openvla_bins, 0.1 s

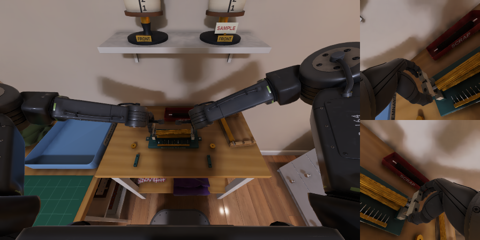R 71 33 595, 1 66 75, 13 -75 65, 49, tips 13 5 105, 20 73 106, 5 60 105, -8 34 54, -18 33 49. L -142 31 596, 1 66 75, 11 75 -65, 55, tips 13 -4 104, 20 -73 105, 5 -70 105, -8 -34 54, -18 -33 48. Base. Head 0 49. Camera 586, 0 -66 -75

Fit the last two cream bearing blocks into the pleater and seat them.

127 131 132 128 128 128 107 128 128 128 128 128 128 128 128 128 128 128 128 128 128 128 129 131 132 128 128 128 124 128 128 128 128 128 128 128 128 128 128 128 128 128 128 128 128 128 128 128 128
